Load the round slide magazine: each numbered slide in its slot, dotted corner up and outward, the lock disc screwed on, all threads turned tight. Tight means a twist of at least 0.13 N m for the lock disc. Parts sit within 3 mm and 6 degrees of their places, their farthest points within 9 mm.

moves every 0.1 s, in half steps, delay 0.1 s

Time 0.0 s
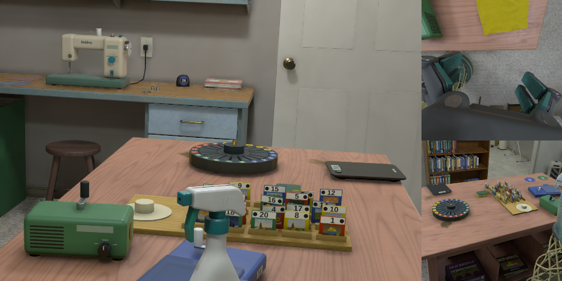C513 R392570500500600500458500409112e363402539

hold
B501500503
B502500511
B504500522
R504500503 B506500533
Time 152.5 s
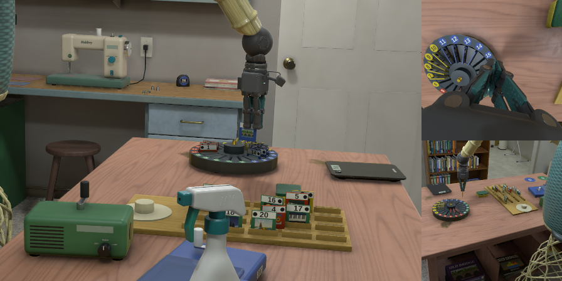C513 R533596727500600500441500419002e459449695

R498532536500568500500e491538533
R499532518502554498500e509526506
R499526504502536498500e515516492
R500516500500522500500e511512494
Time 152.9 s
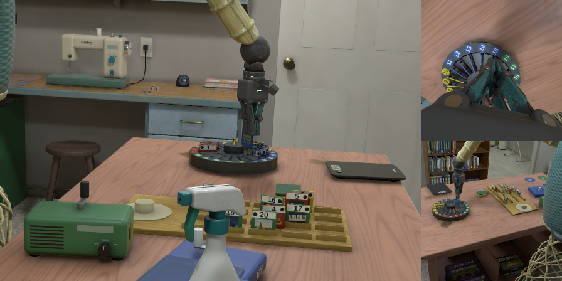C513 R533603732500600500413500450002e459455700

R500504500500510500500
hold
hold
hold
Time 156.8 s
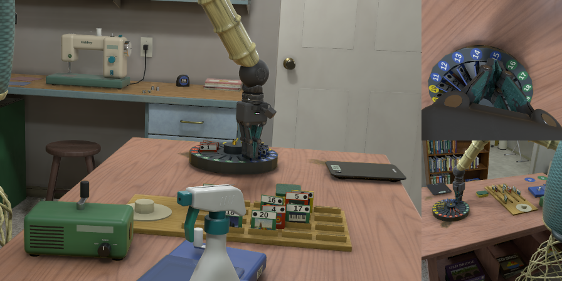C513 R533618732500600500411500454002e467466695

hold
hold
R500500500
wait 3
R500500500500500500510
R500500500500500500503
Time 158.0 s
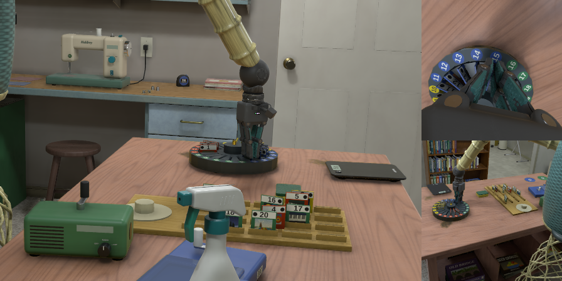C513 R533616732500600500411500454008e466464695

R505440456500496500500
R511442421500488500500
R514460391500482502500
R516478377500480502500
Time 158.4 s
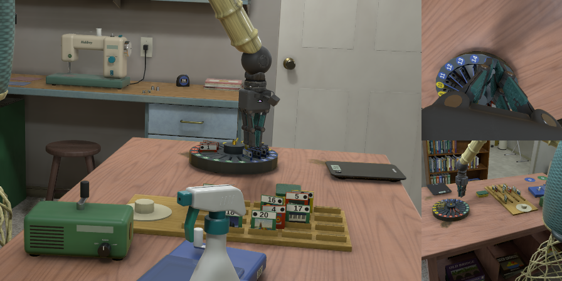C513 R535605719501600500414501448008e469451684

R517486373500478500500
R515492371500478500500
R517496371498478500500
R517500371498478502500e534486402
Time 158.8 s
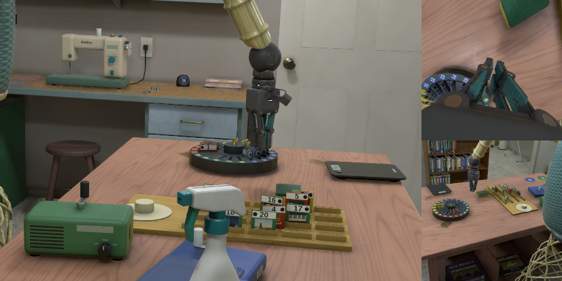C513 R538603691501600501424501435008e477444664

R517500373500478502500
R518500369500478500500
R517500371498478500500
R517498373498480500500
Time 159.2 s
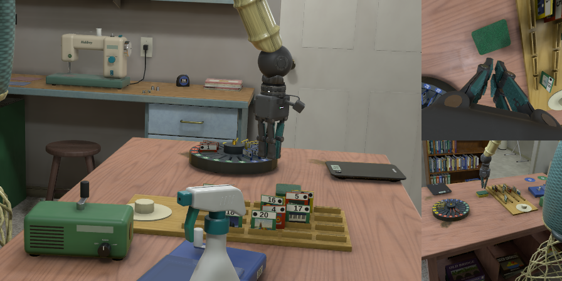C513 R542603662500600501436501423008e483442641

R515500373498480500500
R518502369500478500500
R517502375500478500500e510506390
R515504383498480500500e506510402
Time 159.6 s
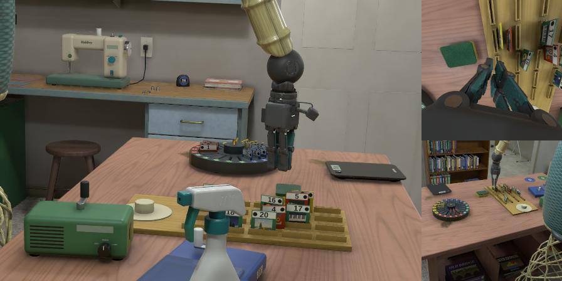C513 R546603634500600501450501413008e486442617

R512506403498484500500
R507508432498488500500
R504508462500494500500
R503504482500496500500
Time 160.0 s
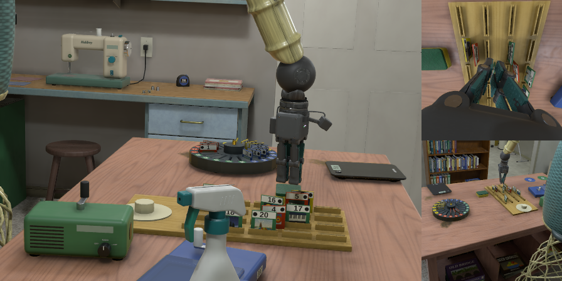C513 R549605615500600500460500408008e486445604

hold
hold
hold
hold
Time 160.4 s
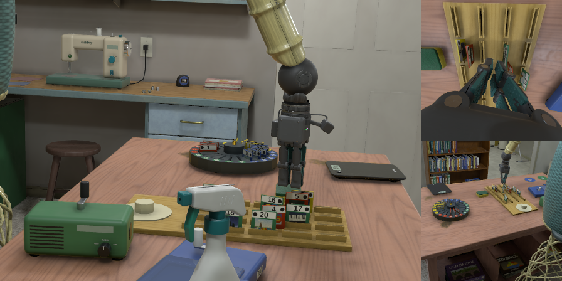C513 R549605613500600500461500408008e486445603

hold
R498500502
hold
R500498502
hold
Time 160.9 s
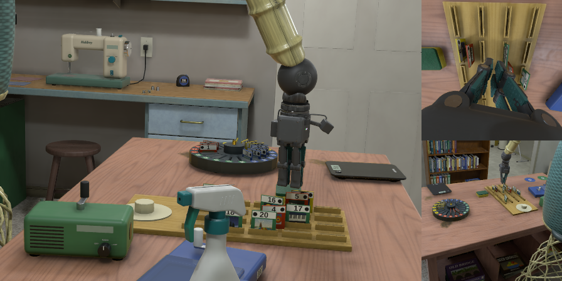C513 R549605614500600500461500408008e486445603

R500498502
hold
R493500503
R487502506
R478510511
R473518514
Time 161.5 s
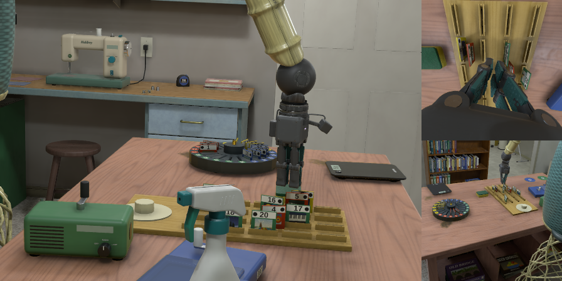C513 R547606615500600500461500408008e486445604

R478524511500502500500
R487526506
R493528503
R498526502
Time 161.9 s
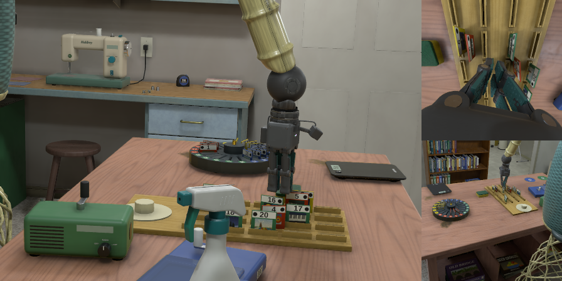C513 R543611616500600500460500408008e488448606

R500522500
R500518500
R500510500
R498502500498500500492
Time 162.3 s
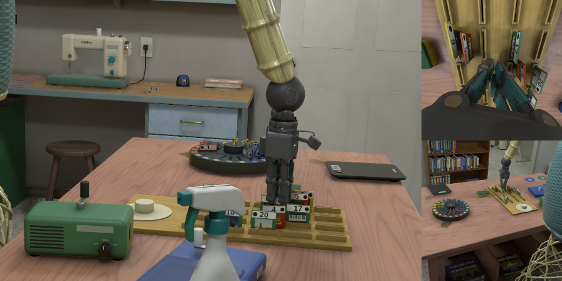C513 R543616616500600500460500408008e489451607

hold
R500498502500500500500
hold
hold
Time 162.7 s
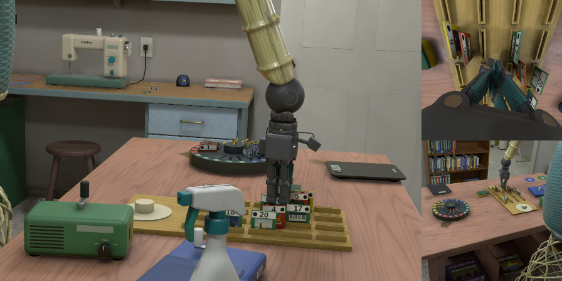C513 R543616616500600500460500408002e489451607

R498490502
R498474502
R500446502
R499420504
